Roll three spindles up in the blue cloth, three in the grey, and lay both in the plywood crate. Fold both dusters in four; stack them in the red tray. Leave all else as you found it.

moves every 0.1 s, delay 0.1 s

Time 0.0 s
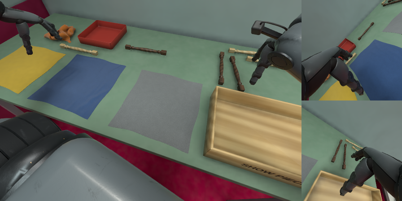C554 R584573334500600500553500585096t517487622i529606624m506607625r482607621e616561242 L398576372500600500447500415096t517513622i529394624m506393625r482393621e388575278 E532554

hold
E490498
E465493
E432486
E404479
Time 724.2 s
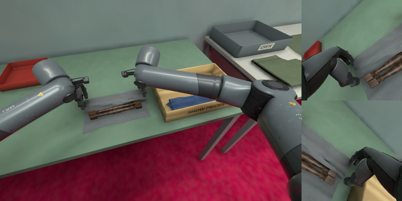C549 R491617370507599487473514595054t517512624i527581625m506583625r484582621e573567307 L424619352504599486527485405056t517489624i527417625m506417625r484416621e380576258 E500549

R501506499506500499500 L500504500505500501500
R500506499505499499500 L500505500505500501500
R500505499505499499500 L500505500505500502500
R500505499505500499500 L500505500505500502500
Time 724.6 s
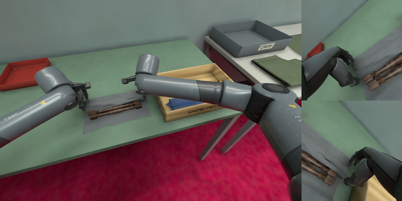C549 R491620370509600496473507596054t517512624i527581625m506583625r484582621e574569306 L424621352502600493527493404056t517489624i527417625m506417625r484416621e379577255 E500549

R501506499504500500500 L501505500504500501500
R500506499503500500500 L501505500
R500505500502500500500 L500505500502500500500
R500506500e501499500 L500505500
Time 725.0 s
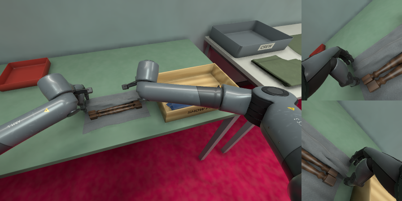C549 R491622370510600502473501596054t517512624i527581625m506583625r484582621e575570305 L424623352500600498527499404056t517489624i527417625m506417625r484416621e379579253 E500549

R501506500 L500505500
R501505500 L500505500
R500506500 L500506500
R500506500 L500506500
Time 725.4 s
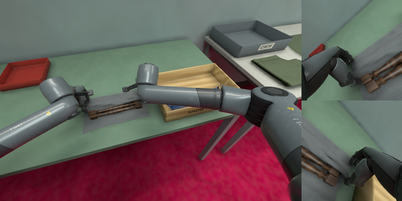C549 R491625370509600503473500596054t517512624i527581625m506583625r484582621e575571305 L424625352500600500527500404056t517489624i527417625m506417625r484416621e379580252 E500549

R500505500 L500505500
R500504499501500500500 L500505500
R500503499
R500502500 L500502499
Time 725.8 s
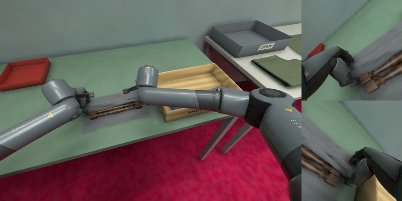C549 R491627370510600503473500596054t517512624i527581625m506583625r484582621e575572305 L424628353500600500527500404056t517489624i527417625m506417625r484416621e380581252 E500549

hold
hold
hold
Rt500503500i500496500m500496500r500496500 Lt500496500i500504500m500504500r500504500
Rt500504500i500495500m500495500r500495500 Lt500495500i500505500m500505500r500505500
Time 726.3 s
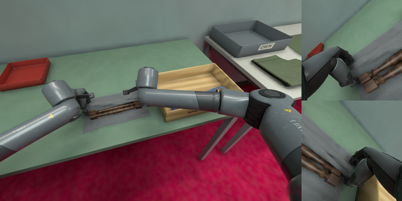C549 R491628370510599503473499596054t517512624i527581625m506582625r484582621e575572305 L424628352500600500527500404056t517489624i527418625m506417625r484417621e380581252 E500549

Rt500504500i500495500m500495500r500495500 Lt500495500i500505500m500505500r500505500
Rt500504500i500495500m500495500r500495500 Lt500496500i500505500m500505500r500505500
Rt500504500i500495500m500495500r500495500 Lt500496500i500505500m500506500r500505500
R500500500t500504500i500495500m500495500r500495500 Lt500496500i500505500m500506500r500505500
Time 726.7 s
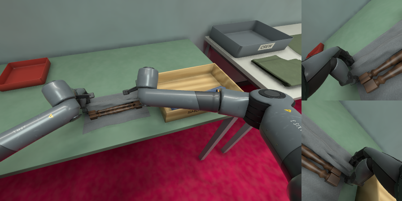C549 R491628370510599503473499596042t517516624i526575625m506576625r485575621e575572305 L424628352500600500527500404043t517484624i526424625m506424625r485423621e380581252 E500549

Rt500504500i500495500m500495500r500495500 Lt500496500i500505500m500506500r500505500
Rt500505500i500495500m500495500r500495500 Lt500496500i500505500m500506500r500505500
Rt500505500i500495500m500495500r500495500 Lt500496500i499505500m500506500r500505500
Rt500505500i500495500m500495500r500495500 Lt500496500i499505500m500506500r500505500
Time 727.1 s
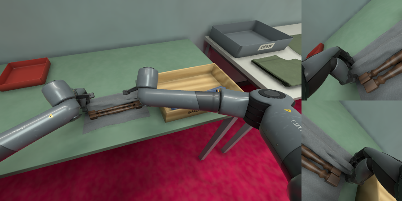C549 R491628370510599503473499596031t517522624i525568625m506569625r485569621e575572305 L424628352500600500527500404031t517479624i526430625m506432625r485430621e380581252 E500549

Rt500505500i500495500m500495500r500495500 Lt500495500i499506500m500506500r500505500
Rt500505500i500495500m500495500r500495500 Lt500495500i499506500m500506500r500505500
Rt500505500i500495500m500495500r500495500 Lt500495500i499506500m500506500r500505500
Rt500506500i500495500m500495500r500495500 Lt500495500i499506500m500506500r500505500
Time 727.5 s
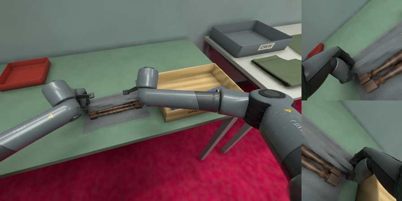C549 R491628370510599503473499596019t517527624i525562625m506563625r486563621e575572305 L424628352500600500527500404019t517474624i525437625m506439625r486436621e380581252 E500549

Rt500506500i499495500m500495500r500495500 Lt500495500i499506500m500506500r500505500
Rt500506500i499494500m500495500r500495500 Lt500495500i499507500m500506500r500505500
Rt500506500i499494500m500495500r500495500 Lt500495500i499507500m500506500r500505500
Rt500506500i499494500m500494500r500495500 Lt500495500i499507499m500506499r500505500
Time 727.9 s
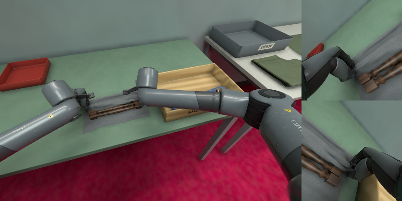C549 R491628370510599503473499596005t517534624i524556625m506557625r487557621e575572305 L424628352500600500527500404005t517468624i524445626m506447625r486442621e380581252 E500549

Rt500506500i499494499m500494500r500495500 Lt500494500i499507498m500505499r500505500
Rt500506500i499494499m500494500r500495500 Lt500494500r500506500
Rt500508499m500495499r500495500 Lt500492500r501506500
Rm500499499 Lt500495499i500502500
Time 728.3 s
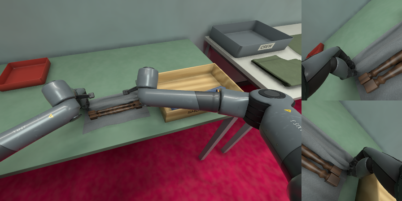C549 R491628370509599503473499596000t516538625i524553626m506550625r487550621e575572305 L424628352500600500527500404000t516465625i524449625m506451625r487449621e380581252 E500549

Rt502511497i499493498m500498499 Lt501490497i500506498m500503499
Rt502515495i499491497m500497499 Lt502486495i499509496m500504498
Rt503517494i499490496 Lt502484495i499509497
L500500501
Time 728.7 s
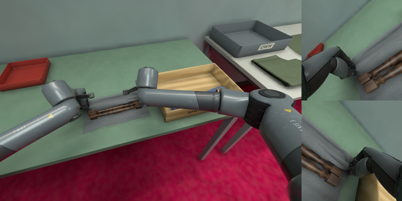C549 R491628370509599503473499596000t515539625i524553626m506548624r487548621e575572305 L424628352500600500527500404000t516464625i524450625m506453624r487452621e380581252 E500549

Rt503515495m500498499
R500500501
hold
hold
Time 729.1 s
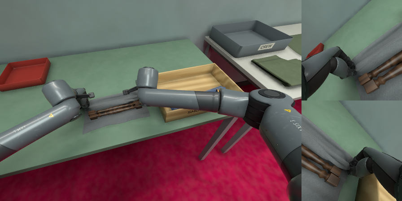C549 R491628371510599503473499596000t515540624i524553626m506547624r487548621e575572305 L424628353500600500527500404000t516463625i524449625m506453624r487452621e380581252 E500549

hold
hold
L499500501
hold
R500500501
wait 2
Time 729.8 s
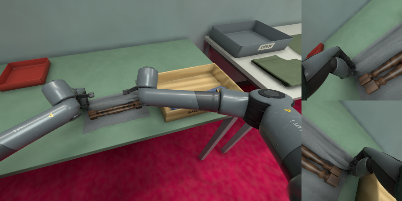C549 R491628371510599503473499596000t515540624i524553626m506547624r487548621e575572305 L424628353500600500527500404000t516463625i524449625m506453624r487452621e380581252 E500549

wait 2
R499500500
hold
L500500501
hold
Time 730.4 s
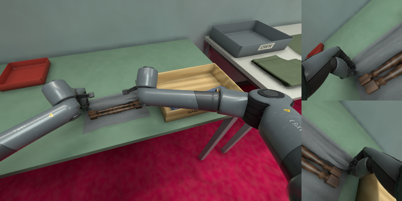C549 R491628371510599503473499596000t515540624i524553626m506547624r487548621e574572305 L424628353500600500527500404000t516463625i524449625m506453624r487452621e380581252 E500549

L500500500
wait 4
R500498500 L500499500
R500497500 L500497500
R500495500 L501495500
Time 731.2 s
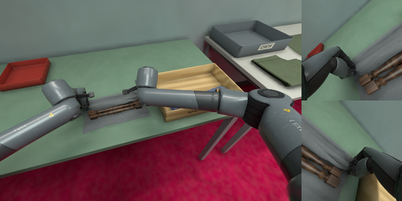C549 R491627371510599503473499596000t515540624i524553626m506547624r487548621e574572305 L424628353500600500527500404000t516463625i524449625m506453624r487452621e380581253 E500549

R500494500 L501494500
R500493500 L501493500
R500492499 L501492499
R500491497 L501491498
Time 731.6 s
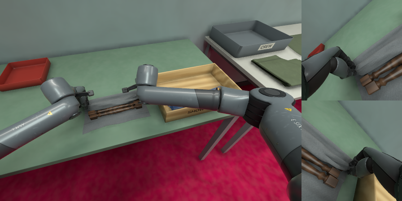C549 R491625371509599503473499596000t515540624i524553626m506547624r487548621e575571305 L424626353500600500527500404000t516463625i524449625m506453624r487452621e380580253 E500549

R500490496 L502490497e497492501
R501489496 L502489496500500501500
R501489496 L501488496
R501490496 L501489496
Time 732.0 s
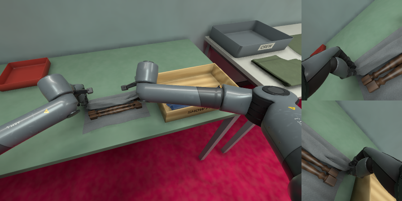C549 R491621370509599503473499596000t515540624i524553626m506547624r487548621e576570305 L425621352500600500527500404000t516463625i524449625m506453624r487452621e379577253 E500549

R501491496 L501492495
R501494497 L501495497
hold
hold
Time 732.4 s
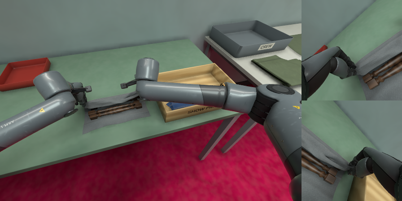C549 R491617368509599504473499596000t515540624i524553626m506547624r487548621e577568305 L425618350499600500527500404000t516463625i524449625m506453624r487452621e378576252 E500549

L500500500
hold
hold
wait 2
R499500502499500499500 L500500502
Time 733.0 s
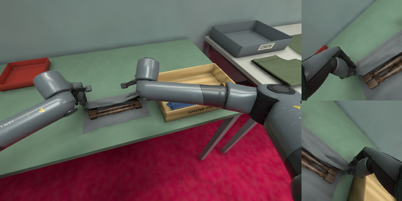C549 R491617368509599503473499596000t515540624i524553626m506547624r487548621e577568305 L425618350499600500527500404000t516463625i524449625m506453624r487452621e378576252 E500549

R499500504 L499500504499500499500
R498500507498500500500 L498500507498500499500
R496500510498500500500 L498500509498500499500
R496500513497500499500 L497500512498500499500
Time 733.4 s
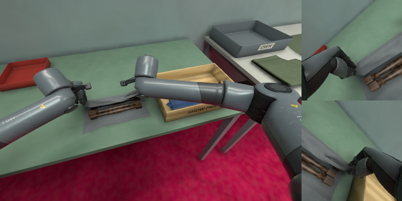C549 R490617370510599501473502596000t515540624i524553626m506547624r487548621e575568306 L425618353500600498527498404000t516463625i524449625m506453624r487452621e378576254 E500549

R496500514497500499500 L496501513497500499500
R495501514497500499500e486493505 L496502514497500499500
R496503514497500499500 L496503513497500499500
R496504513497500499500 L496504512497500499500
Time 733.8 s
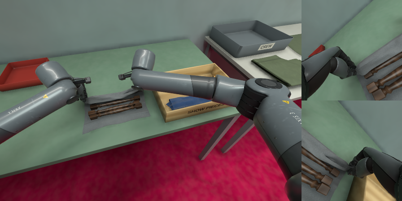C549 R488618376512599496473507596000t515540624i524553626m506547624r487548621e569566308 L423618358502600494527493404000t516463625i524449625m506453624r487452621e380577259 E500549

R497506512497500499500 L497505511497500499500
R497506512497500499500 L498506511497500499500
R497507511497500499500 L497507511497500499500
R497507511498500499500 L497507511497500499500
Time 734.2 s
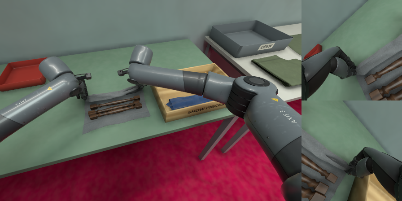C549 R487620381514599491473513595000t515540624i524553626m506547624r487548621e562565309 L422621363503599489527488404000t516463625i524449625m506453624r487452621e383578264 E500549

R497507511498500499500 L497507511498500499500
R497506510498500500500 L497506510498500499500
R497505508498500500500 L498505508498500499500
R499503505 L498504505
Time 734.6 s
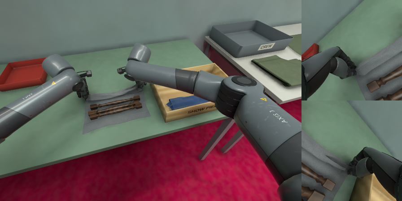C549 R486623386515598487473517595000t515540624i524553626m506547624r487548621e555565309 L420624368505599485527484405000t516463625i524449625m506453624r487452621e386579268 E500549

R500502503499500500500 L499502503499500500500
L500500502
hold
R500500500
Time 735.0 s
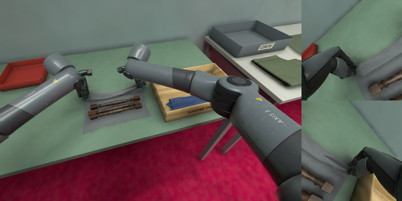C549 R486624387515598486473518595000t515540624i524553626m506547624r487548621e552565309 L420625369505598483527482405000t516463625i524449625m506453624r487452621e387580270 E500549

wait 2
R499500503 L499501502
R498501506 L498502504
R498502508 L498502505
R498503508 L499502506
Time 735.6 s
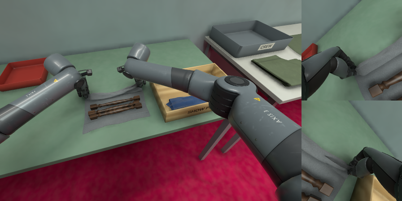C549 R485624388515598486473518595000t515540624i524553626m506547624r487548621e550565309 L420625370505598483527482405000t516463625i524449625m506453624r487452621e387580271 E500549

R498502508 L499502506
R498501507 L499502505
R498502507 L499502505
R498502507 L498502505
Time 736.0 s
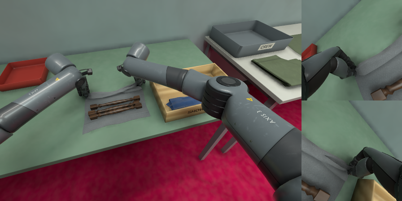C549 R484625392515598485473518595000t515540624i524553626m506547624r487548621e545565309 L419626372505598483527482405000t516463625i524449625m506453624r487452621e388580272 E500549

L499501503
L500500501
R500500500501500500500
R500500500
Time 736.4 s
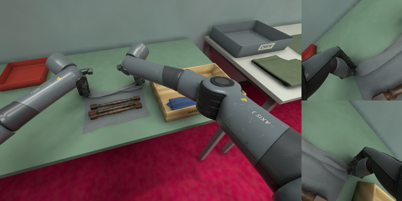C549 R484626394515598485473518595000t515540624i524553626m506547624r487548621e542565308 L419627374505598483527482405000t516463625i524449625m506453624r487452621e389581273 E500549

hold
hold
hold
R500500502t502512496i499491497m500500499r500502500 L500500502t502487496i499507498m500500499r500499500
R499500504t502501498i500501499m500509501r499508500 L499500504t502497498i500497500m500491501r499492500
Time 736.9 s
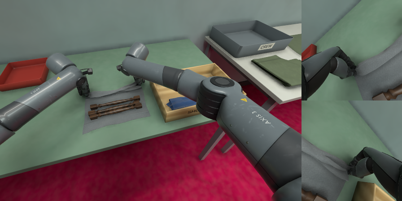C549 R484626394515598486473518595000t515540624i524553626m506547624r487548621e542565308 L419627374505598483527482405000t516463625i524449625m506453624r487452621e389581273 E500549

R498500505t501489500i501511500m500516501r498521502 L499500505t501508499i501486501m500485501r498482500
R498499506t501484500i501515500m500518501r499516501 L499500505t501512499i502483500m500484500r499485500
R498500505t501485500i501515500m500513500r499508499 L499500505t500513500i502484499m500487500r499492499
R499500505t500492499i501507499r500505499 L498500505t500507500i501492499m500491500r499493500
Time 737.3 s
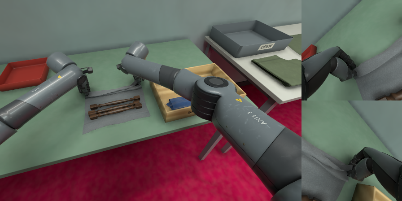C549 R483626396515598486473518595014t516532624i525562626m506562625r486565622e537564307 L418627376505598483527482405013t517469624i525439626m506440625r486437621e390581275 E500549

R499500505t500498499 L498499505
R498500505r500503500 L499499505m500498500
R499502503499500499500e473491490 L499500505r500499500
R499500502500500499500e477490491 L499500505
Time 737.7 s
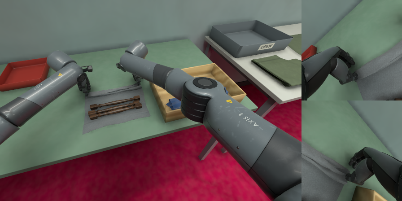C549 R482626398515598486473518595028t517525623i526569625m506569625r485569621e529563305 L417626378505598483527482405028t517476624i526431625m506431625r485431621e391580276 E500549

R500495503e488495494 L499500503
hold
hold
hold
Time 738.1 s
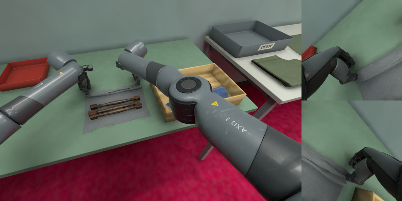C549 R482626399515598486473518595028t517525623i526569625m506569625r485569621e523561303 L417627380505598483527482405029t517476624i526431625m506431624r485431621e392580278 E500549

hold
R500500500
R499499500500500501500t500494500i501506500m500507499r499506500e507499504 L500499499t500505500i500495500m500495500r500495500
R499497499t500491500i501509500m500509499r499509500e519495510 L502497499t500509500i501491500m500491500r499491500
R499495497500500502500m500508500e527492513 L504494499
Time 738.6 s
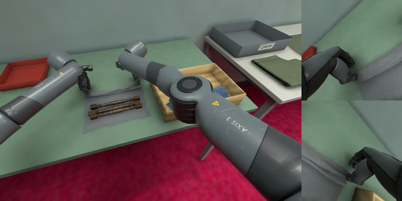C549 R482626399515598486473518595030t517523623i526571625m506570625r485571621e524561304 L417627379505598483527483405031t517477624i526430625m506430624r485430621e392580277 E500549

R497493494499500503500e527490511 L506491498
R495490491499501504500 L507489496
R493487490499501504500 L508487496
R492486491499501504500 L509486496
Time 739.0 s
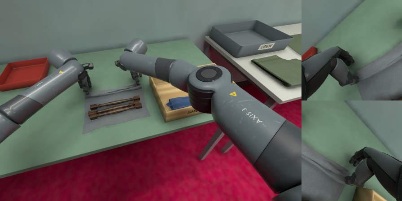C549 R480623396511598485473517595046t517516623i526578625m506578625r485578621e535557309 L419623378505598483527483405046t516485624i526422625m506422625r485422621e391580277 E500549

R493488492499501504500 L509488496
R495491493499500503500 L506490497
R497494495499500502500 L504493498
R499497498 L502497499
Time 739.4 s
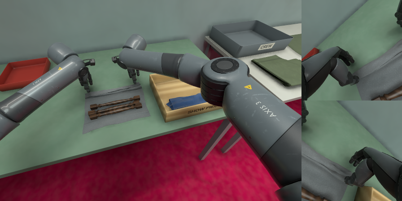C549 R477618393506599484473517595046t517516623i526578625m506578625r485578621e542553310 L423618377505599483527483405046t516485624i526422625m506422625r485422621e391579278 E500549

hold
hold
hold
hold
R501500499 L501499500
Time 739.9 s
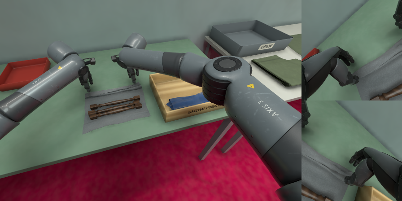C549 R477617392505599484473517595046t517516623i526578625m506578625r485578621e542553310 L423617377505598483527483405046t516485624i526422625m506422625r485422621e391578278 E500549

R502500499 L502499500 B500500503
R504500500 L504500500500501500500 B501500506
R505500499500501501500 L504500501 B502500509
R506500499 L505500501500501500500 B502500512
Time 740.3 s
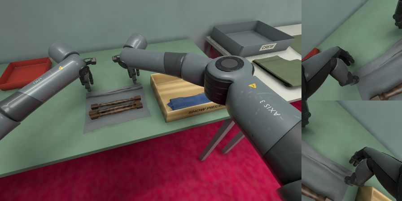C549 R478617392505599484473517595046t517516623i526578625m506578625r485578621e544553310 L424617377505598483526483405046t516485624i526422625m506422625r485422621e392578279 E500549

R509500499500502500500 L508500502500501500500 B502500514
R513499499 L512500502500502500500 B503500516
R516500498500502500500 L515500503500503500500 B503500518
R519500498499503500500 L517500504500503500500 B503500520
